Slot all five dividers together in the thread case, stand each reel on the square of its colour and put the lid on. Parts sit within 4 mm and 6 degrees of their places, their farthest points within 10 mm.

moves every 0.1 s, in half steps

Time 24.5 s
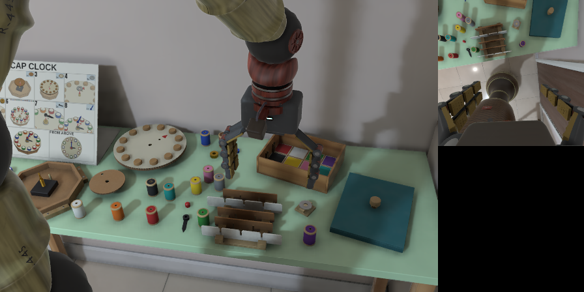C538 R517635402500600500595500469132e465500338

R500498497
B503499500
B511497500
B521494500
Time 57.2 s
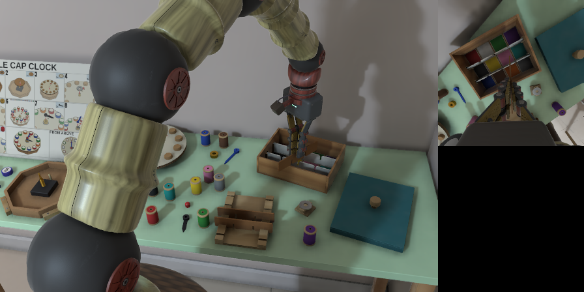C538 R544683483500600500564500423002e503549410

R547502525500464500500
R548502526501466498500
R544500525501468498500
R536498522501470498500
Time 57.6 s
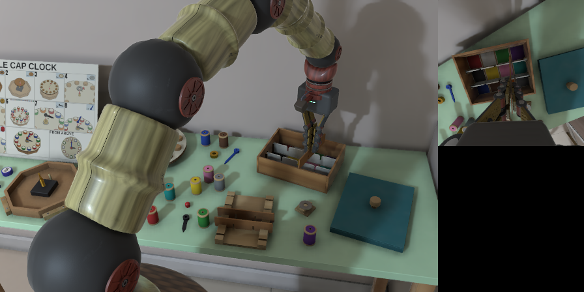C538 R554684490499600500582500442002e509557413

R529498516501476498500
R518498510501484498500
R509496505
hold
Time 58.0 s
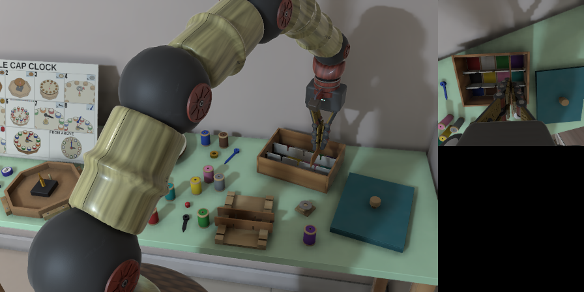C538 R559684492500600500588500453002e511561415

R498494499500500500500
hold
hold
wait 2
R496496499
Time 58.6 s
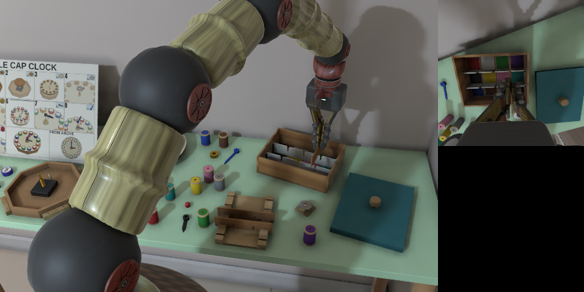C538 R559684492500600500588500453002e511561415

hold
R496496499
hold
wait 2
R498506499
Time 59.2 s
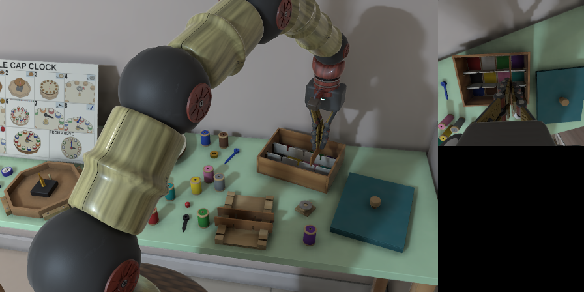C538 R559684493500600500588500453002e511561415

R498516499
R498526499
R498530499
R497534497
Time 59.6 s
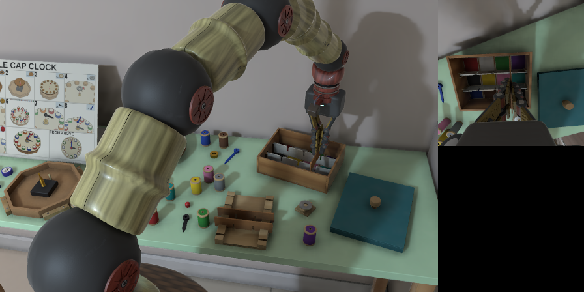C538 R559690493500600499588500453002e512565416

R497534497
R497532497
R497532497
R498528496
